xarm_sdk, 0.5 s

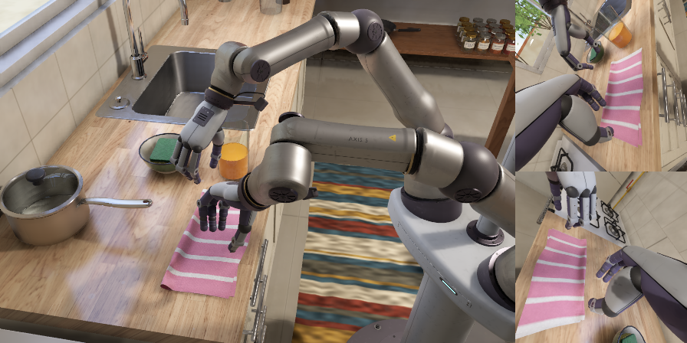R 626 -246 127, 5 -7 -100, 86 51 1, 45, tips 17 21 137, 25 82 138, 5 82 138, -15 83 134. L 643 -45 121, 30 4 -95, -15 99 0, 45, tips 17 -21 137, 25 -82 138, 5 -82 138, -15 -83 134. Camera 815 556 781, -29 -72 -63, -93 37 0
right.set_servo_cartesian([626.1, -246.5, 126.5, 179.6, 5.2, 120.7])
right.set_gripper_position(364)
right.move_thumb(16.8, 20.6, 136.7)
right.move_index(25.3, 82.3, 137.8)
right.move_middle(5.5, 82.5, 138.0)
right.move_ring(-14.6, 82.6, 133.9)
left.set_servo_cartesian([642.7, -45.2, 121.3, -179.9, 17.8, -171.2])
left.set_gripper_position(360)
left.move_thumb(16.5, -20.9, 136.5)
left.move_index(25.3, -82.0, 138.1)
left.move_middle(5.5, -82.3, 137.6)
left.move_ring(-14.7, -83.1, 133.7)

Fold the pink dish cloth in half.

right.set_servo_cartesian([649.7, -217.7, 94.6, 179.0, 6.1, 133.9])
right.set_gripper_position(366)
right.move_thumb(16.7, 20.8, 136.7)
right.move_index(25.0, 83.0, 137.3)
right.move_middle(5.5, 82.4, 137.7)
right.move_ring(-14.1, 82.3, 134.2)
left.set_servo_cartesian([618.0, -81.3, 92.9, -178.0, 20.1, -188.4])
left.set_gripper_position(359)
left.move_thumb(16.4, -21.0, 136.5)
left.move_index(25.3, -81.8, 138.0)
left.move_middle(5.5, -82.1, 137.6)
left.move_ring(-15.0, -83.1, 133.6)
